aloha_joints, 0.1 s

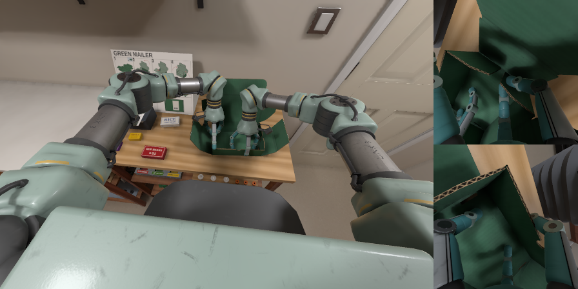R joints 78 14 -102 68 -110 110 73, 456 -86 880, -46 -4 -89, -51 83 23, 80, tips 0 -53 146, 28 17 145, -48 33 146. L joints 82 13 -102 68 -111 100 91, 518 69 900, -24 0 -97, 36 93 -9, 69, tips 0 9 144, 98 -56 127, -2 -5 141. Torso joints 434. Base. Head 6 56. Camera 90 7 1457, 55 6 -83, 11 -99 0
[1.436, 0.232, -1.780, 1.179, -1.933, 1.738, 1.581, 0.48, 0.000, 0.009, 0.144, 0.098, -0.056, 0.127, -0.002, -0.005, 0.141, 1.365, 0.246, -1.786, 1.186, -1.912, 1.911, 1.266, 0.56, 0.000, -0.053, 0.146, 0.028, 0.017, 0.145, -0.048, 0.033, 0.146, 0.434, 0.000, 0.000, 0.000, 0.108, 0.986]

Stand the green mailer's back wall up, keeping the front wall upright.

[1.424, 0.289, -1.757, 1.319, -2.008, 1.660, 1.773, 0.38, 0.000, 0.003, 0.141, 0.097, -0.056, 0.127, 0.003, 0.002, 0.137, 1.349, 0.235, -1.792, 1.144, -1.904, 1.904, 1.214, 0.56, 0.000, -0.057, 0.147, 0.023, 0.014, 0.144, -0.051, 0.029, 0.147, 0.434, 0.000, 0.000, 0.000, 0.108, 0.985]
